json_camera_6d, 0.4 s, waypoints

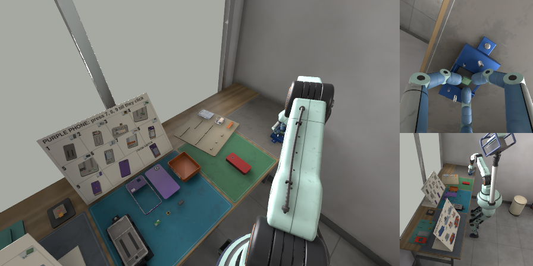R 438 -2 970, 1 69 73, -68 -53 51, 21, tips 0 -18 132, 16 9 132, -16 9 132. Base. Camera 720, 0 -69 -72
{"arm": {"position": [0.438, -0.002, 0.970], "rotation": [-0.736, 0.496, -0.461, -0.677, -0.529, 0.512], "gripper": 0.021, "thumb": [0.000, -0.018, 0.132], "index": [0.016, 0.009, 0.132], "middle": [-0.016, 0.009, 0.132]}, "base": [0.000, 0.000, 0.000]}

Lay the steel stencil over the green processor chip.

{"arm": {"position": [0.438, -0.005, 0.967], "rotation": [-0.736, 0.496, -0.461, -0.677, -0.529, 0.512], "gripper": 0.024, "thumb": [0.000, -0.019, 0.133], "index": [0.018, 0.010, 0.132], "middle": [-0.017, 0.010, 0.132]}, "base": [0.000, 0.000, 0.000]}
